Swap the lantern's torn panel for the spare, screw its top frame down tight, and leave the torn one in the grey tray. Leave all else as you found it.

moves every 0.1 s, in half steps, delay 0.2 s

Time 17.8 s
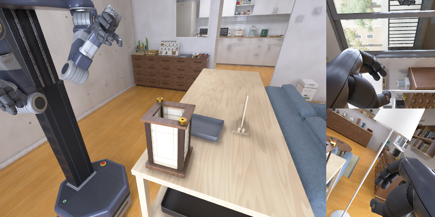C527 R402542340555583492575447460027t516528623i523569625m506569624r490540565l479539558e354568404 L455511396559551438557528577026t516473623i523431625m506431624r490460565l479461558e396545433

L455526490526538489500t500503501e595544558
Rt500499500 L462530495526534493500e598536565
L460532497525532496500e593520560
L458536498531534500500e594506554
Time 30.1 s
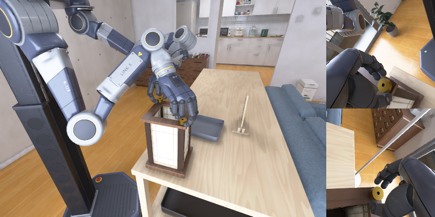C527 R511563354500600500560499420032t515523624i524570626m506570625r490540566l478539559e443561345 L493563394500600500580500560032t515477625i523430626m506430625r490460566l478460559e468531461

hold
L497500504
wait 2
Rt500501500i499497499 Lt500498500i500503500m500501500
Rt500505500i499493499m500495500 Lt500494500i500507500m500505500
Ri500494500 Lt500494500
R498498502500498500500t500504500i500496500m500495500 L496500501500498500500t500494500i500507500m500505500
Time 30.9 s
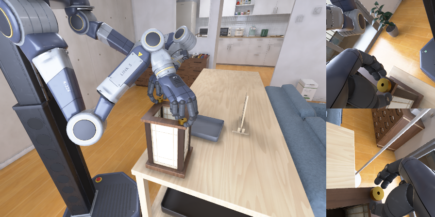C527 R511563354500600500560500420031t515524624i524569625m506570625r490540566l478539559e442561345 L493563394500600500580500560030t515476625i523431626m506431625r490460566l478460559e468531461

Rt500499500i500496500m500495500 Lt500499499i500507499m500505500
R496498501500498500500i500495500m500495500 Li500503499m500505500
Rt500501500i500499500m500499500 L498498502500498500500t501497499i500503499m500501500
Rt500506499i499499499m500499499 Lt501491499i500504499m500501499
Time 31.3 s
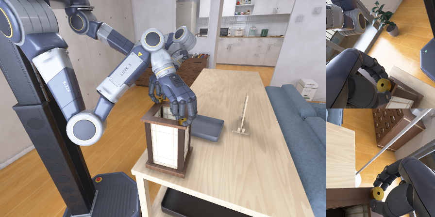C527 R511563354500600500561500421022t515526625i524563626m506564626r490540566l478539559e442561345 L493563394500600500579500561021t514474625i524438626m506437626r490460566l478460559e468531462

R497498504500494500500t500511498i499497498m500497498r500500497l501500498 L497498504498494500500t501487497i499506498m500502498r500500498l501500498
R498498502500466500500t500512497i499494498m500495498 L497498504498468500500t501485497i499508498m500505498r500500497
R496498501500436500500r500500497l501500497 L498498502500436500500l501500497
R496498501500412500500t501511497m500495498r500500497 L496498501500410500500t503487497r500500497e462554554
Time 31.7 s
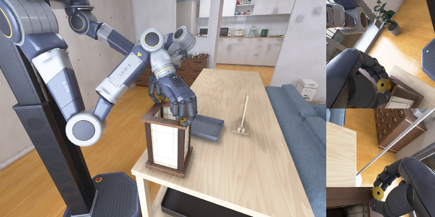C527 R511563354500600500565500424020t515528624i523563625m506563625r490540564l479539558e442561345 L493563394500600500576500565020t514472625i524438626m506437625r490460565l479460558e467532462

R498498502500396500500l501500498 L496500501500396500500m499506498r500500497l500500498
R498498502500390500500m499494498r500500497l500500498 L496500501500392500500l500500498
R498498502500390498500l500500498 L498498502500390500500r500500497l500500498
R498498502500388498500r500501497l500500498 L498500502500388500500
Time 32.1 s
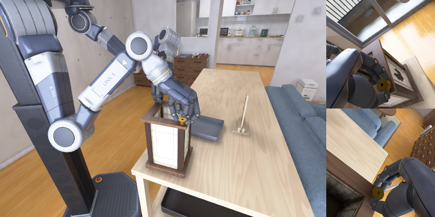C527 R511563354499600500598501482020t516529624i524563625m507563625r490540561l479539556e431563343 L493563394500600500517500598019t513472625i525439626m506437625r490460561l479460555e459543472

R498498502500388500500 L498500502500388500500t504487497r500499497l500499498
R498498500502388500500t499511497r500501498l500501498 L498500502502390500500
R498498500502388500500 L497500504502390500500
R498498502502388500500e559444444 L495500503502388500500i498508497m500506497r499499499l500499499
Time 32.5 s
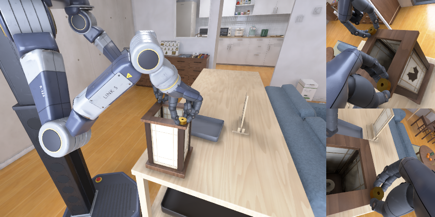C527 R511563354500600499579501561019t516528624i524563625m506563625r490541558l479539553e432560335 L493563394500600499439500579019t514471625i525439626m506437626r490460558l479460553e448553474

R498498502500390500500r500501499l500501499e561428434 L496500501502390500500
R498498502500402500500e555414431 L498500502502404500500
R498498502500422500500t499508498i499495499m500497499e548412440 L495498503504422499500t502491498i498507498m500505498r500499499
R498498502500454502500t500503500i500498500m500499500e529438463 L495498503504452499500t501497500i500502500m500501500r501500500
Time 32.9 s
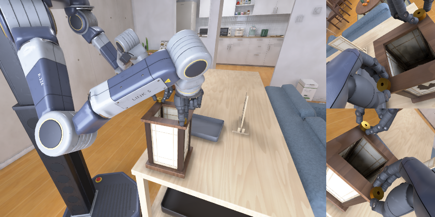C527 R511563354501600499510500600019t516528624i524563625m506562625r490542557l478541552e444548322 L493563394500600499401500510019t514471625i524438626m506436625r490459557l478459552e447554463

R498498502500490502500t500499500i500501500m500501500r500499501l500499501e508470479 L495500503502488500500t500501500i500499500m500499500
R498498502500530500500t500498500i500502500m500502500e475500483 L495500503500530502500t500502500i500498500m500498500r500501500
R496498501500566500500t500497500i500503500m500503500 L495500503500566500500t500503500i500497500m500497500
R496498501500590500500t500496500i500504500m500504500 L496500501500590500500t500504500i500496500m500496500
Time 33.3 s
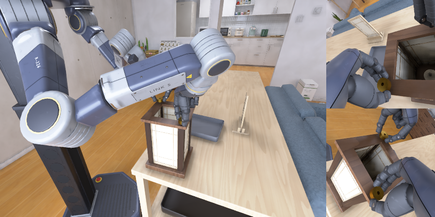C527 R511563354500600500486500599022t516527625i524564626m506564625r490541557l478541552e450536313 L493563394500600500401500486022t514472625i525436626m506435625r491459557l478459552e449552455

R498498502500604500500t500498500 L496498501500604500500i500493499m500495500r500501502l501502503
R498498502500610500500i500503500m500503500r500500501 L498498502500610500500i499495499m500497500r500501506e501500561
R498500502500610500500r500499504l501499502 L500498502500612500500i499498499r500500505l500502506
R497500504500610498500t499500500m500502500l501498503 L502498502498612500500r500500503
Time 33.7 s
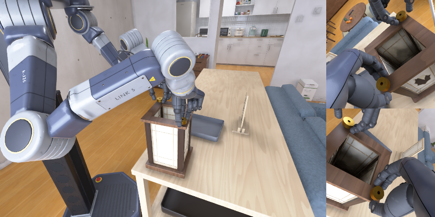C527 R511563354500600500553501585029t516524624i524568626m506568625r490541558l478540552e436545314 L493563394499600501415499552031t514476625i525430626m506430625r490460558l479460553e446555467

R499498504500610498500i500501500r500498503l501499505 L502498502498612500500i500501500r500500502
R500498502500610500500r500500502 L500498502498610500500r500500502l501500502
R498500502498610502500r500500502l500501503 L500498502498610502500r500500502
R498500502498612502500r500500502l500500502 L498498502498612502500r500500502
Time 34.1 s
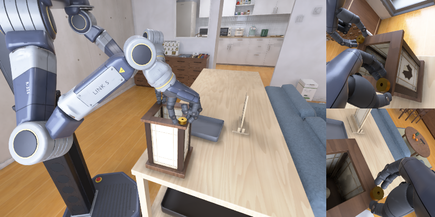C527 R511563354500600501598499518031t515524624i524570626m506570625r490539562l479539557e427555324 L493563395501600501481499598032t514477625i524430625m506430625r490460563l478461558e452551475

R498498502498606500500m501500500r500500502e569494525 L498496502498606502500r500500502l500500501
R498498502498572500500r500500502 L498496500498570502500
R498498502498536502500 L498498500500534500500
R495500503500518502500r500501501 L496498501500518498500
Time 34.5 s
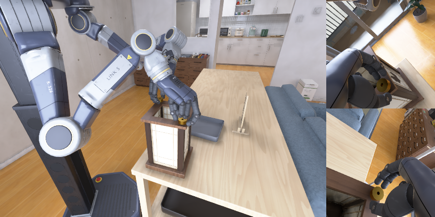C527 R511562354501600500583499444031t515524624i524570626m506570625r490539564l478539559e436558332 L493563394500600500556500583032t514477625i524430625m506430625r490460565l479461559e463538470

R495500503500514502500 L495498503500516500500
R496500501498514502500 L497500504500514500500
R498498502498514500500 L498500502500514500500
R500498502500514500500 L498498502500514500500
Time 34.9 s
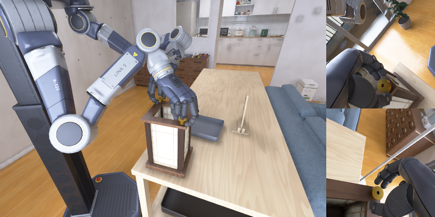C527 R511563354500600500573500432031t515524624i524570626m507570625r490540566l479539559e440557333 L493563394500600500568500573032t514477625i524430625m506430625r490460566l479461560e466534466

R500498502500514500500 L498498502500516500500
R505492507500514498500e514512537 L498498502500516500500
R503492507501514496500e500534587 L498498502500514500500
R491504502500512502500t500505500i500494500m500495500e488534589 L497498504500510500500t501493499i500505500m500505500
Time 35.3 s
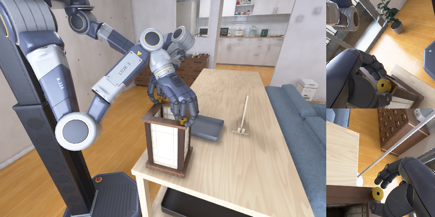C527 R512562354501600500565499424031t515524624i524570626m507570625r490540566l479539559e443556335 L493563394500600500576500565032t514477625i524430625m506430625r490460566l479461560e467532464

R488508498e488518545
Rt500505500i500494500m500494500e496504511 Li500505500m500505500
Rt500504500i500494500m500494500 Lt500501500i500505500m500505500
R498498502500498500500t500499500i500494500m500499500 L496500499500498498500t500501500i500505500m500505500
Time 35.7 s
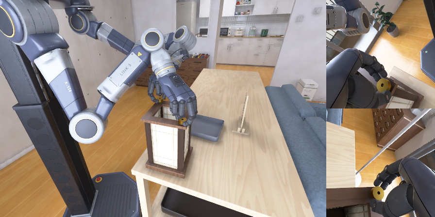C527 R511563354500600500560500420023t515528624i524565626m507566626r490540566l479539559e442562349 L493563395500600500580500561023t515472624i524434625m506434625r490460566l479461560e468530462

Rt500503499i499498499m499498499 Li500505500m500503500
R498500502500498500500t500508498i499497498m499497498r500500499l500501499 L497500504500498500500t500495499i500501499m500501499
Rt501513497i499496498m499494498r500500497l501500497 Lt501490498i499501499m500502499r500499498l500500498
R498498502500482500500t500509498i499496499m500496499l501501497 L500498502500482500500t501486497i499503499m500504498r500500497l501500497
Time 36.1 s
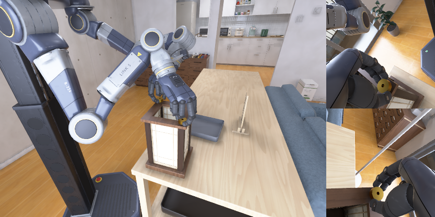C527 R511563354500600500561500421021t515528624i524563626m506564626r490540566l479539559e442562349 L493563394500600500579500561021t515474625i524438626m506438626r490460566l479461560e468531462

R498498502500452500500r500500497 L498498502500452500500i499505499m500505498
R496498501500422500500r500500497l500500498 L496498501500424500500t501490498r500500497l501499497
R496498501500402500500l500500498 L496500501500402500500r500500497
R496498501500392498500t500509497i499495498m500496498r500500497l500500498 L498500502500392500500l500500498e448562549
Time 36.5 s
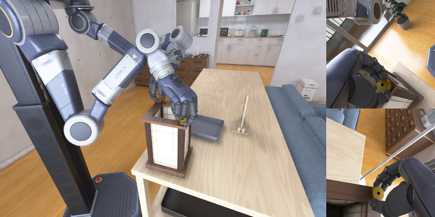C527 R511563354499600500579501438019t516529624i524563626m506563626r490540562l479540556e438563349 L493563394500600500562500579019t514471624i524437625m506437625r490460563l479461557e466534466

R496498501500390498500t499510497m500495498r500500497l500501498 L498498502500390500500t503488497i499505498m499506498r500500497l500500498
R498498502500390498500t499510497i499494498l500501498e501488460 L498500502500390498500l500500498
R498498500500388500500r499501498l500501498 L498500502500388498500t503489497i499506498r500499497l500499498
R498498500500388500500 L495500503500388500500l500499498
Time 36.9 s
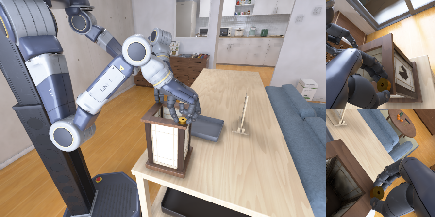C527 R511563355500600500599500513019t516530624i523563625m506564625r491540559l479540553e430565346 L493563394500600500486500599019t514471624i524437625m506437625r491460559l479460554e456547475

R498498500502390500500l500501499 L498500502500390500500
R498498502502390500500r500501499l500501499 L498500502502390500500r499499499l500499499
R498498502500388500500e561436436 L496500501502388500500
R498496502500394500500e555420423 L496500501502396500500
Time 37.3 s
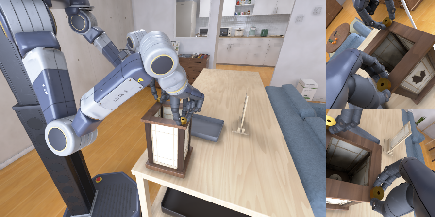C527 R511563354500600500557500582019t516529624i523563625m506564625r490541557l478541552e437559334 L493563394500600499418500557019t515471624i524437625m506437626r491459557l479459552e447554472

R498496502500410500500t499511497r500501499e549412424 L495500503502410500500r500499499l500499499
R498498500500438502500t499506499i500497499m500498499r500501500e536426446 L495498503502436500500t501495499i499503499m500503499
R498498500500472502500t499500500i500499500m500499500r500499500e520456471 L495498503504470501500t499500500i500500501m500500501r500501500l500501500
R498498502500510500500t500498500i500501500m500501500r500499500e491484480 L495500503504510501500t500501500i500499500m500498500r500501501l500501501
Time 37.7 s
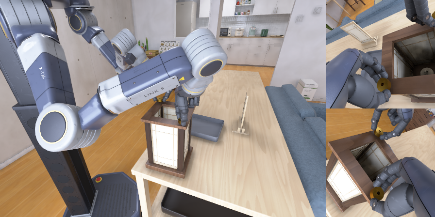C527 R511563354501600500488500599019t516529624i523563625m506563625r490542556l478542551e448543320 L493563394500600499401500488019t515471624i524437625m506437626r490458556l478458551e449552459

R498498502500550500500t500497500i499502500m500502500e462514487 L495500503502548500500t500503500i500498500m500497500
R496498501500580500500t500496500i499504500m500504500 L496500501500580500500t500504500i500496499m500496499
R498500502500598500500 L496500501500600500500t500504500i500495500m500494500r500500502l501500501
R498498502500608500500t500498500i500502500 L498498502500608500500m500495499r500502503l501502503
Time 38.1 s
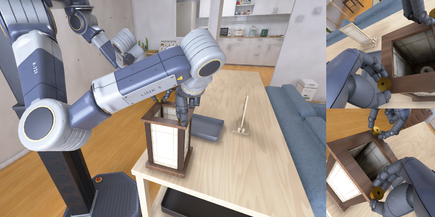C527 R511563354500600500506500600024t516527624i523565625m506566626r490541556l478542551e446539314 L493563394500600500400500505024t515473624i524434626m506434626r490459557l478459552e449552459

R498498502500610500500i501503500m500502500r500499502l500498504 L500498502498610500500i499498500m501498500r500501506l501502503e506496558
R498498502500610500500r500499506l500499503 L500498502498610500500r500500504l500501505
R499498504500610500500r500499505l501498506 L499498504498612500500r500500503l500500504
R499498504500610500500t499499500 L500498502498612502500r500500502l500500503
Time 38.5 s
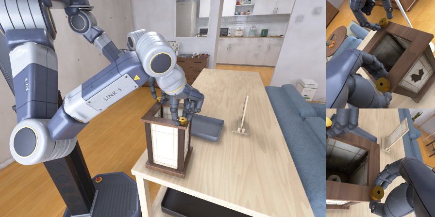C527 R511563354500600500576500565030t516524624i524569625m506569626r490541558l478540553e432552320 L493563394500600501435499576031t515476624i524430626m506429625r490460562l479461555e448554472

R497500504498610500500r500500502l500500503 L500498502498612502500r500500502
R498500502498610500500r500500502l500500502 L500498502498612500500r500500502l501500501
R498500502498612500500r500500502l500500502 L498498502498610500500r500500502
R498498502498590500500r500500502 L498496500500590502500
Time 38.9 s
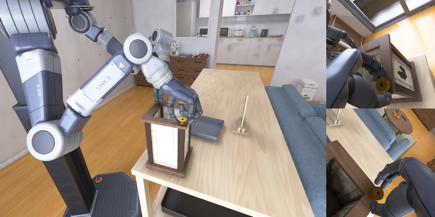C527 R511563354500600500599500487031t515524624i524570625m506570626r490540562l478540558e429559331 L493563395500600501513499599031t515476624i523430625m507430626r490460564l478461559e456546475

R498498502498552500500r500500502 L498496500500552502500l500500501
R495500503500528502500r500500502 L498496502500526500500
R495498503500518502500 L496498501500518500500
R497498504498516502500 L496498501500518500500
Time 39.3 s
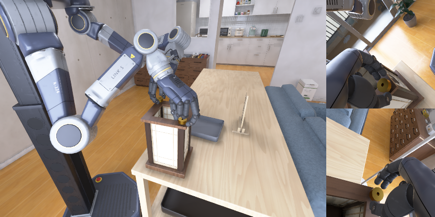C527 R512563354501600500578499437032t515523624i524570625m506570626r490540565l478539559e438559336 L493563394500600500563500578031t515476624i523430625m507430626r490460566l479461560e466535468

R498500502500516502500e519492497 L497500504500518500500
R498500502500518500500 L500500502500516500500
R501496504500518498500e515500519 L498500502500516500500
R503492507500516498500e506520566 L498498502500518498500
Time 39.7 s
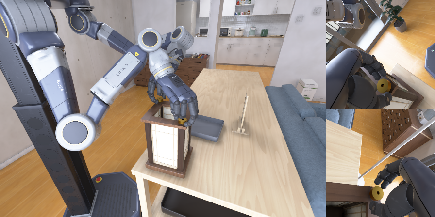C527 R511562354500600500569500427032t515523624i524570625m506570626r490540566l478539559e441558337 L493563395500600500573500569031t515476624i523430625m507430626r490460566l479461560e467532465

R495500503500512502500e495528582 L498498502500514498500
R490506500 L497498504500506500500
R494502499498502500500
hold
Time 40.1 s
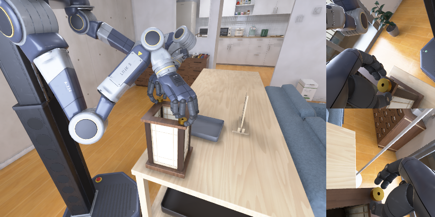C527 R511562355500600500561500420032t515523624i524570625m506570626r490540566l478539559e442561348 L493563394500600500580500560031t515476624i523430625m507430626r490460566l479461560e468530463

hold
hold
Rt500503500i500496500m500496500 Lt500497500i500503500m500504500
Rt500504500i500495500m500494500 Lt500495500i500505500m500506500
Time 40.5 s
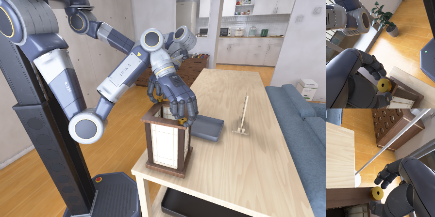C527 R511563354500600500560500420032t515523624i524570625m506570626r490540566l478539559e441562349 L493563394500600500580500560031t515476624i523430625m507430626r490460566l479461560e469530462

Ri500494500m500494500 Li500505500m500506500
R498498502500498500500t500504501i500494500m500494500 L496500501500498500500t500496500i500505500m500506500
Ri500494500m500494500 Lt500501500i500505500m500506500
R498498502500498500500t500501500i499498500m500498499 Li500505500m500501500
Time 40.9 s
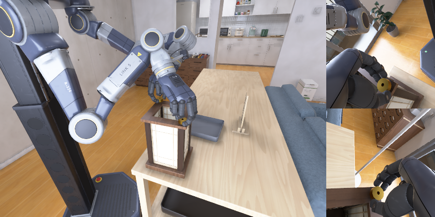C527 R511563354500600500560500420023t515527624i524565626m506564626r490540566l478539559e442562349 L493563394500600500580500560023t515473624i523435625m507435626r490460566l479461560e469530463

Rt500505498i499497499m500497498r500500499 L497500504500498500500i500505500
R497500504500494500500t501510497i499495498m500496497r500500497l501500498 L497500504500492500500t500497500i500501500m500503499
R497500504500468500500t501512497i499494498m500495498 L499500504500468500500t501492499i500502499m499506498r500499499l500500499
R498498502500436500500m500495498r500500497l501500497 L499500504500438498500t501489498i499504498m499507498r500500497l501500497
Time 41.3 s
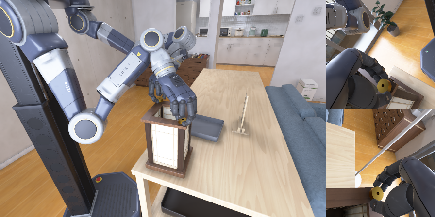C527 R511563354500600500562500421020t515528624i524563626m506562626r490540565l478539559e442562349 L493563394500600500578500562022t515475624i524439626m507437626r490460566l479461560e468530463

R495498503500410500500r500500497 L497500504500412498500
R495498503500396500500r500500497l500500498 L497500504498396500500i499505498m500508497r500500497e451562556
R498498502500390500500t500510497i499493498r500500497l500500498 L497498504498390500500t501490497i499506498r500500497l501500497
R498498502500390500500 L497498504500388500500t501489497r500500497
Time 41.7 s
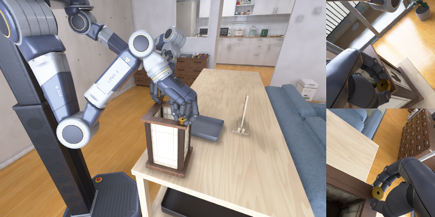C527 R511563354499600500593500463019t516529624i524564626m506562625r490540562l479539556e434564348 L493563394500600501538499593019t514472625i524439625m506437626r490460563l479461557e463539470

R498498502500390498500r500501497l500501498 L497500504500388500500m500509496r500500497
R498498502500388498500 L497500504500388500500r500500497l500500498
R496498501500388500500l500501498 L495498503500388500500l500500498
R496498501502388502500 L495498503502390500500
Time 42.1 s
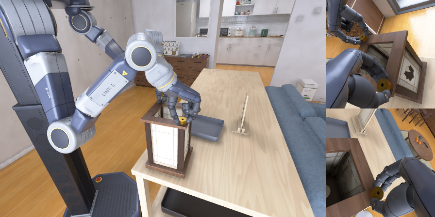C527 R511563354500600499590500543019t516529624i524563626m506562625r491540558l479540554e432563342 L493563394500600500457500590018t514471624i524439625m507437626r491460560l480461554e452550476

R498498502502388500500r499501499l500501498e557442433 L495500503502390500500r499499498l500499498
R498498502500390500500e554424416 L495500503502390498500
R496496501500404500500e550412418 L493498503502402498500
R496498499500422502500t499508498i499496499m500497499r500501499e543414433 L493498503502420500500t501492499i499504499m499507498r500499500
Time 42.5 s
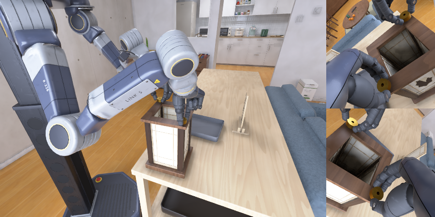C527 R512563355501600500528500596019t516528624i524563626m506561625r490541557l478541552e442554330 L494563394500600499404500529019t515472624i524439625m507437626r490460557l479460552e448554468

R496498499500454502500t500503500i500498500m500499500r501500500e528440460 L493498503502454500500t500497499i500502499m500502499r500500501
R496498499500490500500t500499500i500501500m500501500e506470477 L493498503502488500500t500501500i500499500m500499500
R496498499500532500500t500497500i500502500m500502500r500499501l500500501e475500483 L493500503502530500500t500502500i500498500m500498500
R496498499500566500500t500496500i500503500m500503500 L495500503502566500500t500503500i500497500m500497500
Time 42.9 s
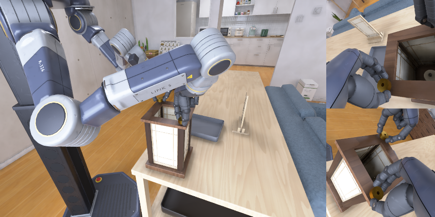C527 R511562355500600500482500598020t516528624i524564626m506562626r490542556l478542551e450538316 L494562394500600500402500482020t515472624i524438625m507436626r490459557l479460552e450551456

R496500501500590500500t500495500i500504500m500503500 L496500501500590500500t500504500i500496500m500496500
R497500504500604500500t500498500i500505499m500506499r500499502l501498502e430554516 L496498501500604500500i500494500m500494500r500500503l500501502e491512570
R499498504500610500500r500501504l500499503e437558533 L498498502500610500500i499495500m500496499r500500504l500501505
R500498502500610500500i499502500m500503500r500500505l501497504 L500498502498612500500i499497500r500501504l500501504
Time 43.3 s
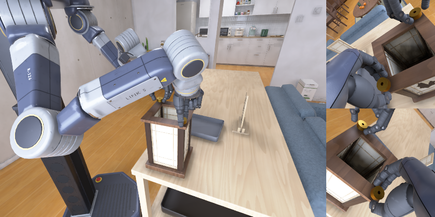C527 R511563354500600500534500594029t516524624i524568626m506567626r490541557l478541552e440543315 L493563394500600501406500533028t515476624i524434625m507432626r490460558l479460552e449553465

R500498502500612500500l500499505 L500498502498612502500m499500499r500501503
R498498502498612500500t499500500 L500498502498612502500r500500502l500500502
R498498502498610500500i500499500r500500502l500501503 L500498502498612500500r500500502
R498498502500610500500r500500502l501500502 L500498502498612500500r500500502
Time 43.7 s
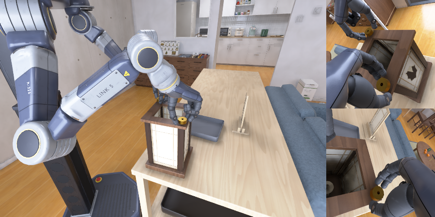C527 R511563354500600500593500538032t516524624i523571626m506571625r490541563l478539557e429555324 L493563394500600501461499592032t515477624i523430625m506429625r490461563l478461556e451551476

R497500504500610500500r500500502 L498498502500612502500t500499500r500500502l501500502
R497500504498604500500r500500502e561492521 L498498500500604502500
R498500502498572500500 L498496500498570500500r500499501
R498498502498536502500 L498496502498534500500l500500501
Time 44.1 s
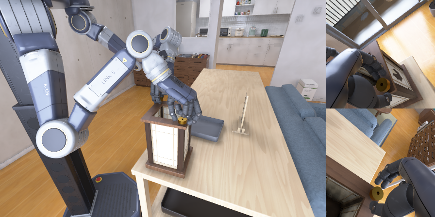C527 R511562354501600501591500458032t515523624i524570626m506571625r490541565l479539560e432560333 L493563395500600501542499591032t515477624i523430625m506430625r490460565l479461558e462540473

R495498503498518502500 L495498503500518500500
R495498503498514502500 L496498501500516500500
R498500502500514502500 L496498501500514500500
R500500502500514500500 L498498502500514500500
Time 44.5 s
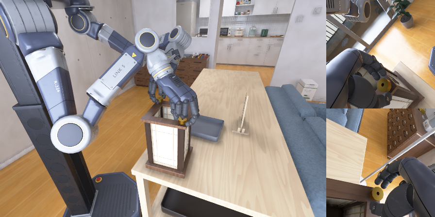C527 R511562354501600500575499434032t515523624i524570626m506571625r490540566l479539560e439558335 L493563394500600500565500576031t515476624i523430625m506430625r490460566l479461559e466534468

R498500502500514500500 L500500502500514500500
R498498502500514500500 L498500502500514500500
R503492507500514498500e515506531 L498500502500516500500
R503490507500514498500e504526580 L497498504500516500500
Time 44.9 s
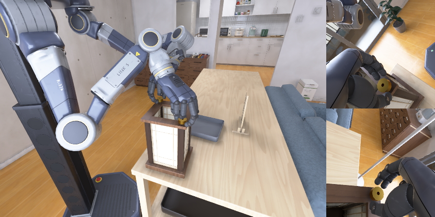C527 R511563354500600500568500426032t515523624i524570626m506571625r490540566l479539560e442558336 L493563394500600500573500568031t515476624i523430625m506430625r490460566l479461559e468532465

R494502501500512502500t500505500i500494500m500495500e490530588 L497498504500512500500t500495500i500505500m500504500
R490508498
Ri500494500m500495500 L496500501500500498500t500495500i500505500m500504500
Rt500501500i500494500m500494500 Lt500501500i500506500m500504500
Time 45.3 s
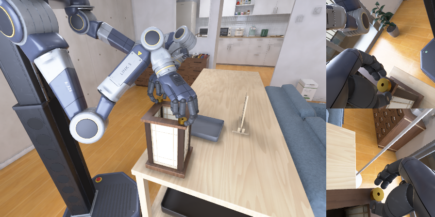C527 R511562355500600500560500420027t515526624i524567626m506568626r490540566l479539560e442561349 L493563395499600500580500560027t515474624i523432626m506432625r490460566l479461559e469529463

R498500500500498500500t500499500i500494500 L496498499500498500500t500501500i500505500m500504500
Ri500499500m500494500 Li500506500m500504501
Rt500505499i500497499m500499499 Li500501500m500504501
R495498503500498500500t501511498i499496498m500498498r500500498l500501498 L500500502500498500500m500505500
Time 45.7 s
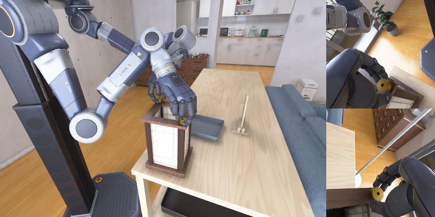C527 R511562354500600500561500421022t515526625i524562626m506562626r490540566l479539560e441562350 L493562394500600500579500561022t515475625i524438626m506437625r490460566l479461559e469530463

R495498503500484500500t501514497i499494498m500496498r500500497l500500497 L500500502500484500500t500497499i500503499m500501499
R498500502500454500500t500511497 L497500504500454500500t500493498i500506498m500503498l500500499
R498498502500426500500r500500497l501500497 L497500504500426498500t501489498i499508498m500505498r500500497l500500498
R498498502500404500500i499493498r500500497 L497498504500404498500t502487497i499508498m500507497l501500497e459558559
